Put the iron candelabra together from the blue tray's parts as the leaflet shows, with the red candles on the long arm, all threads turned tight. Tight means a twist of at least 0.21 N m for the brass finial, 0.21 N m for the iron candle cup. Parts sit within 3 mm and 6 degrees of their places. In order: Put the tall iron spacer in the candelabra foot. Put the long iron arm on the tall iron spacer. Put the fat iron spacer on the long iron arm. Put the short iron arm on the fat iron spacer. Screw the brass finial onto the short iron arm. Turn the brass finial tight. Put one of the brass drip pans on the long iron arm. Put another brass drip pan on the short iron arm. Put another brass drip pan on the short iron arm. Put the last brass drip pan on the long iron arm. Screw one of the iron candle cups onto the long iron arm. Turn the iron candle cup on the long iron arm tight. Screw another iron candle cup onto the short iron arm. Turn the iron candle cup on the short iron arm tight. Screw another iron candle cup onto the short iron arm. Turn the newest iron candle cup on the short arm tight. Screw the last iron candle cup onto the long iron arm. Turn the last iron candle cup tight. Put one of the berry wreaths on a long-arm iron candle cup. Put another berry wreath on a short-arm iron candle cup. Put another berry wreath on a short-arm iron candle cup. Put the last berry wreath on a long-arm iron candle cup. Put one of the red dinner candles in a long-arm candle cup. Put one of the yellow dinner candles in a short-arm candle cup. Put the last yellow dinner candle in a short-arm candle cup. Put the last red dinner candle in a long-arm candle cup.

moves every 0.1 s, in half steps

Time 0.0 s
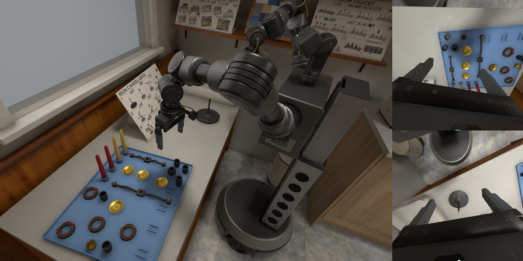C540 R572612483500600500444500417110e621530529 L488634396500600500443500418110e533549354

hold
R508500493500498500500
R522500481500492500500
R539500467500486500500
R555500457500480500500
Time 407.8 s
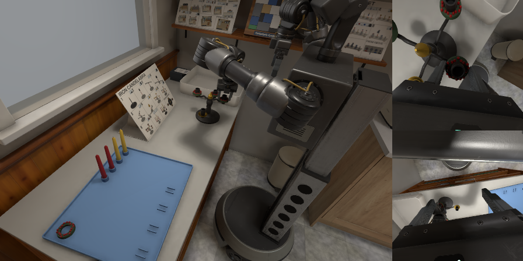C540 R589580450500600500469500405110e619495509 L557654512502597526600500491054e520567448

hold
hold
hold
L500498496
L499492482
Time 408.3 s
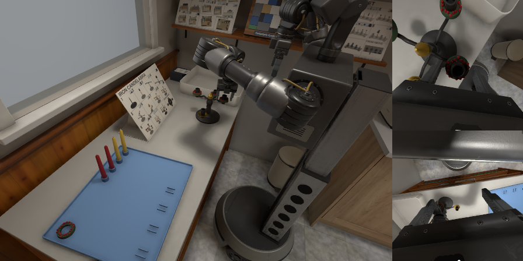C540 R589580450500600500469500405110e619495509 L557653511502597526600500491070e520567448

L497484463
L491476448502496501500
L479474434503490499500
L461480421504480500500
L442488415504474500500
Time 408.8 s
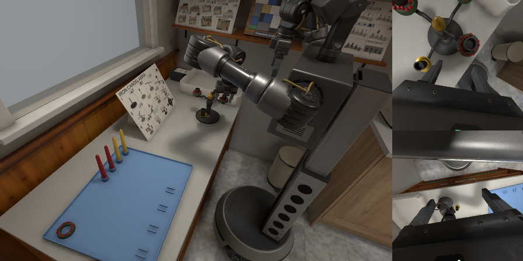C540 R589580450500600500469500405110e619495509 L551648495499596529600500501070e511563437

L427498414506472501500
L420506420506470501500
L416510423506470501500e453504409
L414512424506470501500
L413514426505470502500
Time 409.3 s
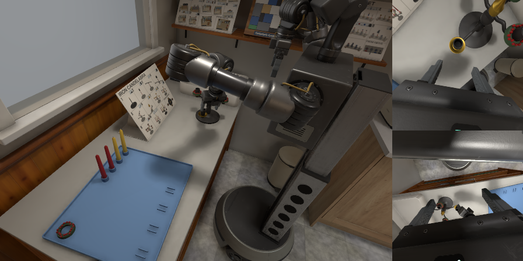C540 R589580450500600500469500405110e619496509 L529650474490594534596500528070e497564413

L411514425504470502500
L414514424505472502500
L414514424505470502500e480518394
L413514421505470504500e487514393
L415514422505470504500e494516396
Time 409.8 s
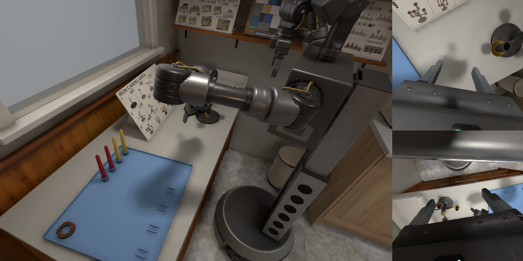C540 R589580450500600500469500405110e619495509 L506654453479592534585500552070e490569385

L415516420505470504500e500518393
L417514421505470504500
L414514419505470504500
L414514417505470504500
L418512419506470507500
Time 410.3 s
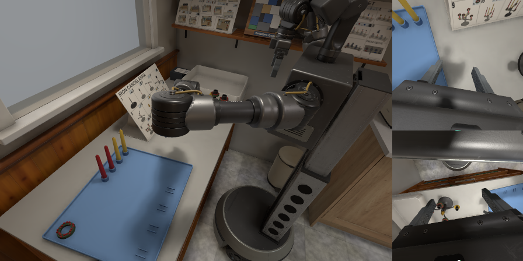C540 R589580450500600500469500405110e619496509 L483657432467589531568500574070e492574357

L419512417504470506500
L420514415504470506500e525512426
L418514415504470506500
L418514415504470506500
L420514414503470508500
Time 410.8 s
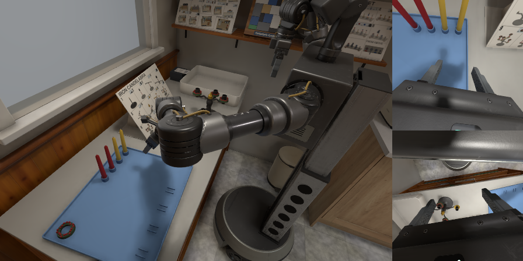C540 R589580450500600500469500405110e619495509 L462661410455586523545500589070e499579338

L423512413503470508500
L422512410501470507500
L423512413501470507500e516506470
L423514413501470507500e513506477
L426514412501470507500e510506483
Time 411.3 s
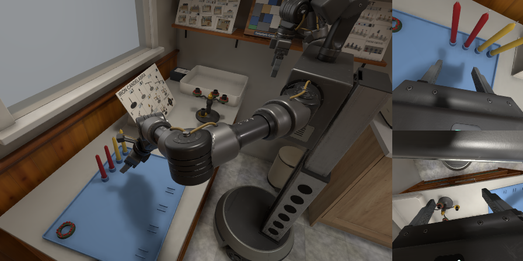C540 R589580450500600500469500405110e619495509 L441665386445583511519500598070e504582328

L427514410501470507500e509510489
L427512410501470507500e503508493
L429512409501470507500e500506500
L427512408499470508500
L428512411499470508500
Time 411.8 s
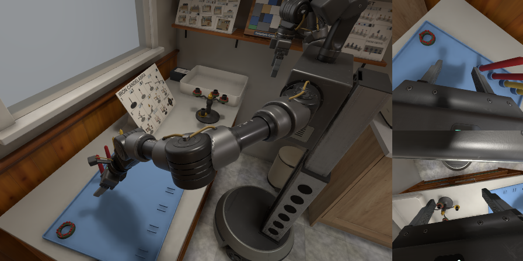C540 R589580450500600500469500405110e619496509 L421669362439579495492500600070e505584327

L429514409499470508500
L432514408499470508500
L433516410499472508500
L437518417498472505500
L447522428498476505500
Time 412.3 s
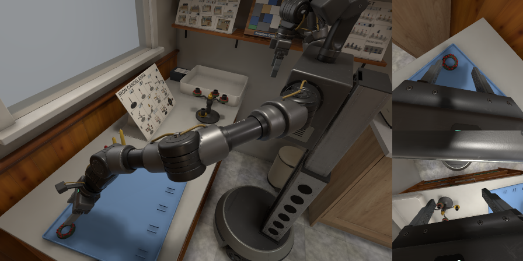C540 R589580450500600500469500405110e619496509 L404673338439576478467500594070e500590336

L459524449498480505500
L475526469498486504500
L490522489
L496516498499498502500
L500510500
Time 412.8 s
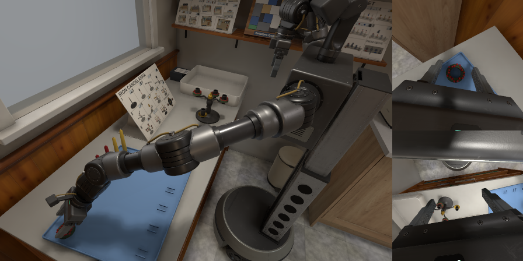C540 R589580450500600500469500405110e619496509 L399679332439574472459500591070e497598346

hold
hold
hold
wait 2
L501510503
L499520502
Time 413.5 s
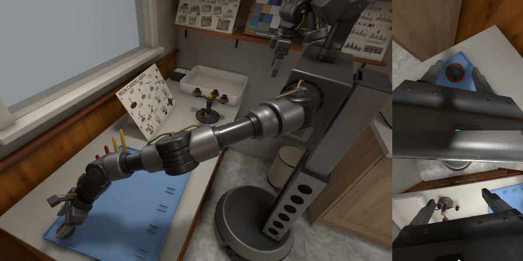C540 R589580450500600500469500405110e619496509 L399680332439574472459500591070e497599346

L498528504
L499530502
L501532503
L500526500
L502518501
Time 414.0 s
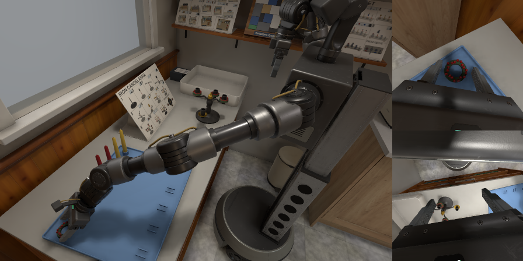C540 R589580450500600500469500405110e619496509 L399688332439574472459500591070e497606352

L500510500
L499506502
hold
L501500498
L501500498500500500475
